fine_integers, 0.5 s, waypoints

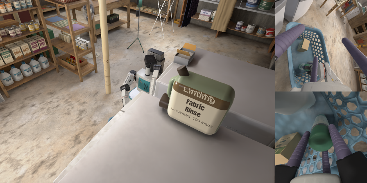R 664 149 182, 0 0 -100, -69 -72 0, 61. L 687 326 572, 91 -2 -41, 35 -51 79, 116. Camera 1839 1032 2111, -63 -42 -65, -59 81 5
66429,14945,18162,-29142,11705,10,6097,68687,32570,57170,19701,11092,12520,11564

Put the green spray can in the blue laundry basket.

66363,14987,17543,-29147,11695,1,8805,68667,32570,57188,19696,11089,12523,11600
